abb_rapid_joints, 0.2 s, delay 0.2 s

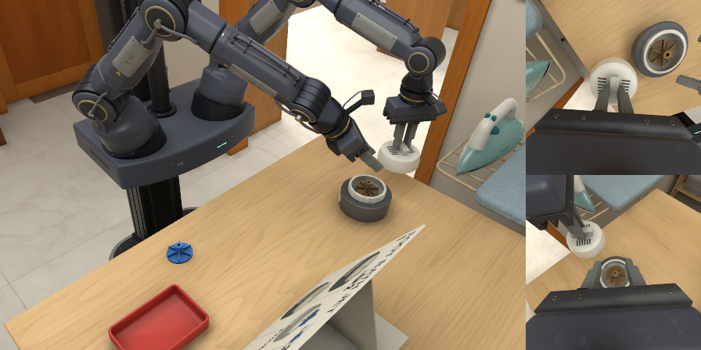R joints -35 53 -9 77 28 22 128, 599 162 987, 41 59 -70, 82 -58 0, 44. L joints -14 47 -34 62 4 73 138, 596 285 970, 0 0 -100, -51 -86 0, 15. Torso joints 499. Base. Camera 1019 -581 1591, -56 54 -63, 68 74 3
T_ROB_R: MoveAbsJ [-34.8,52.7,-9.0,76.9,28.3,21.8,128.1], vmax, fine, tool0;
T_ROB_R: g_MoveTo 44.3;
T_ROB_L: MoveAbsJ [-13.8,46.9,-33.9,61.7,4.3,72.7,138.2], vmax, fine, tool0;
T_ROB_L: g_MoveTo 15.2;
Set_torso [499.0];
Set_base [0.0,0.0,0.0];

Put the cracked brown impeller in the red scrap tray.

T_ROB_R: MoveAbsJ [-33.5,54.0,-7.5,77.5,28.9,19.5,126.4], vmax, fine, tool0;
T_ROB_L: g_MoveTo 0.0;
Set_base [0.0,-0.1,0.0];
